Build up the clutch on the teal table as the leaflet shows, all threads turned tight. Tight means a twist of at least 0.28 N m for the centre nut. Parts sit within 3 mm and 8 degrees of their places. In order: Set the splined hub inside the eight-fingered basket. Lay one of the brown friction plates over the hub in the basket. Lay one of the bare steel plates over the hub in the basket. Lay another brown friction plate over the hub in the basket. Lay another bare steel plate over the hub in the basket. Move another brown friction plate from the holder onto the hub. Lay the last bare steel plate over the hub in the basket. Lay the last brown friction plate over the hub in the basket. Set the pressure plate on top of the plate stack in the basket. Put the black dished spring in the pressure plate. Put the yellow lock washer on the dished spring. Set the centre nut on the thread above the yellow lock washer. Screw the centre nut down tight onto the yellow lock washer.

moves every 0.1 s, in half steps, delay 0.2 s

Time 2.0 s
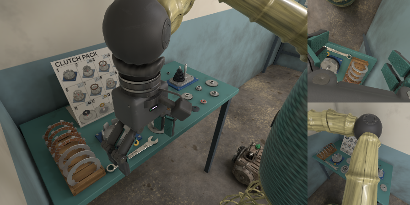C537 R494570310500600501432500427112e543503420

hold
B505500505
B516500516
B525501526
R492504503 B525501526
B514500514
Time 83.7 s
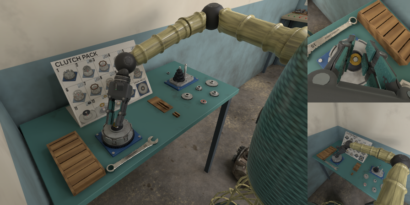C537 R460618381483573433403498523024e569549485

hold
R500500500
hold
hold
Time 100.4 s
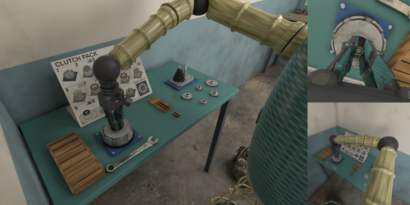C537 R461621383500600500418500443015e545526461

R499498503502604499500
R499498503502602499500
R499498503502602499500
R499498503502604499500
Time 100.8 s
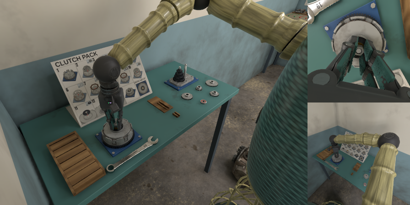C537 R461621383500600500401500517015e545520458

R499498503502606499500
R499498503500608500500
R499498503500608500500e498458472
R499498503501608497500
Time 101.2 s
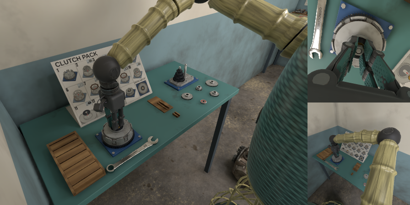C537 R461621383500600500435500576015e545515455

R499498503501608497500
R499498503502608499500
R499498503502608499500e495450457
R499498503502612499500
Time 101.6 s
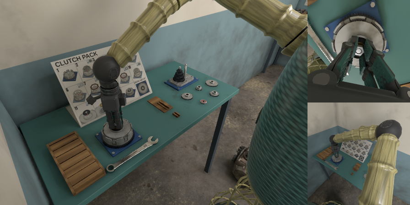C537 R461621383500600499520501598015e544504448

R499498503502614499500
R498496504502614499500
R498496504502614499500e495448436
R498496504502614499500
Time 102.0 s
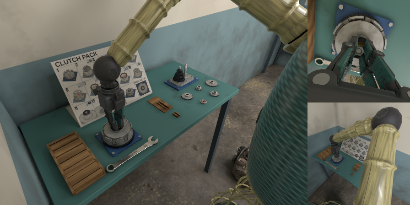C537 R461621383500600499581501559015e543496440

R498496504502598499500
R498496504502576499511
R498496504502548499500
hold
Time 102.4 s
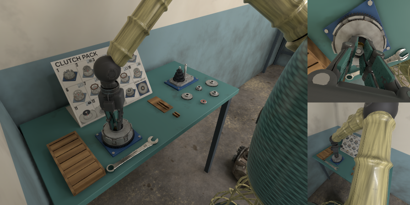C537 R461622383500600499599500486016e542487428

R502500499502504499500
R500500500502500499500
R500500500500476500500
R502500499500442500500
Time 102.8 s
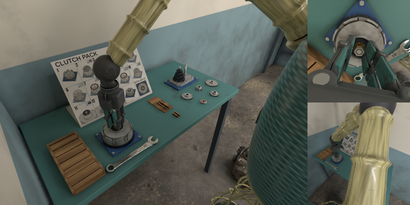C537 R461621384500600500596500471026e542484424

R500502500500416500500e502530547
R500500500500400500500
R501500497500392500500
R500502500498388501500
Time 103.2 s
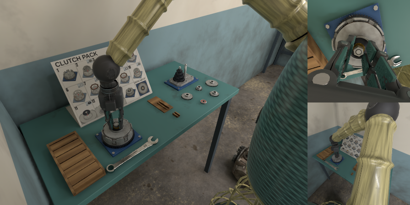C537 R461621384500600500595500530026e542491433

R501502502498390501500e506546552
R500500500498392501500
R501500497501392502500
R502502499501392502500
